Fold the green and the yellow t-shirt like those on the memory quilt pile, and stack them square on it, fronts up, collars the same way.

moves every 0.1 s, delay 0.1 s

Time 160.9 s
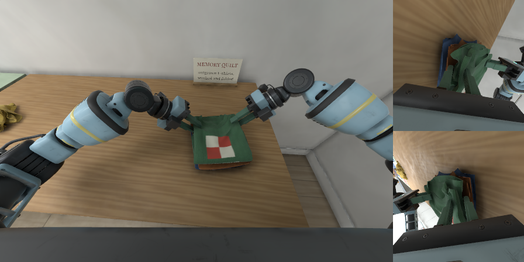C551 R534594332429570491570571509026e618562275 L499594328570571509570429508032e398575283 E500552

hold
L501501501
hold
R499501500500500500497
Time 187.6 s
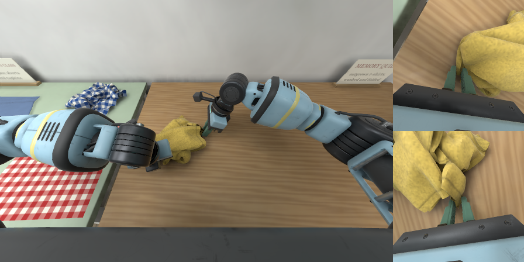C551 R507606331466594501504500600016e592562291 L466606303494594535595494531011e392553287 E500552

R499503498499500500494
hold
R499503498499500500495 L499503500499500501495
R499503498499500500495 L499503500499500501495
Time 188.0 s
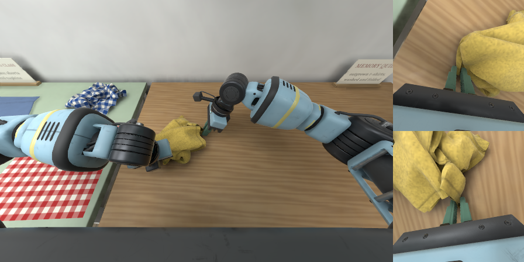C551 R506606331466594501504500600005e592562291 L466606303495594535595494531005e392553287 E500552

L499503499
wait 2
R499503499499499500490
hold
R499503499499500500500
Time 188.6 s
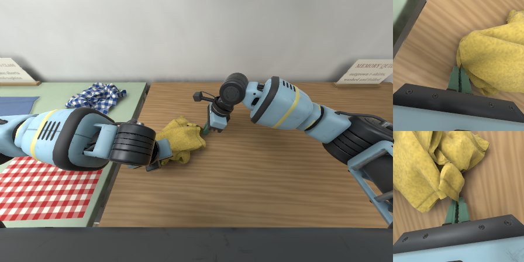C551 R506606331466594501504500600004e592562291 L466606303494594535595494531003e392553287 E500552

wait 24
R500502499
hold
R499503499
hold
hold
hold
hold
hold
hold
hold
hold
hold
hold
hold
hold
hold
hold
hold
hold
hold
hold
hold
hold
hold
R501500499 L497500500499502500500
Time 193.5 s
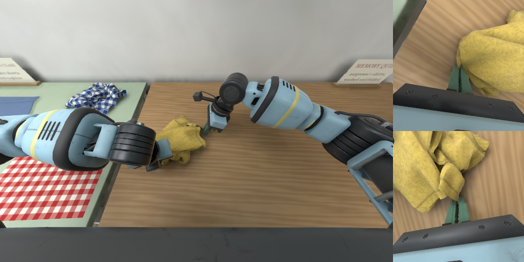C551 R506606331466594501504501600004e592562291 L466606303494594535595494531003e392553287 E500552

R503497499 L496496501498505500500
R506492499499500501500 L494490502497510499500
R509486500 L493483503497514498500
R510484501500500502500 L492480504496515498500
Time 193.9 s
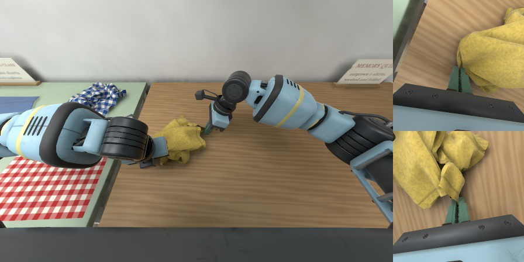C551 R509603330465594500504502600004e594561290 L464602304500595532598494518003e387550283 E500552

R510484501 L493480505496516498500
R512485502500499501500 L493482507496517498500
R512485502500499501500 L492483508497517498500
R511485501500499502500 L492484509498517499500e487488489
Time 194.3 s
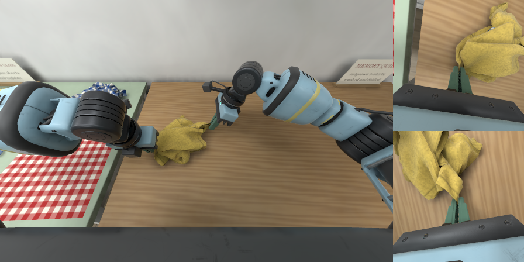C551 R513597331463593500503502600004e597559290 L461595306509596526600492496003e381546279 E500552

R511485502 L492485511499517499500
R512486502500499501500 L493485513499517499500
R513487503500499501500 L492486514499517499500
R513486503 L493486514499517499500
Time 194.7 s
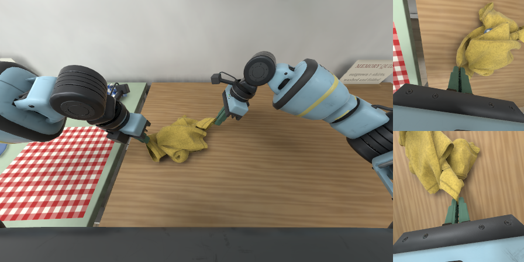C551 R519590332461592499502501600004e602557288 L457588312517597520594489468003e376542275 E500552

R513485503500499501500 L493486514499517499500
R513485503500499502500 L494486514499517499500
R512486502 L495486514499517499500
R513485501500499501500 L497485513499517499500
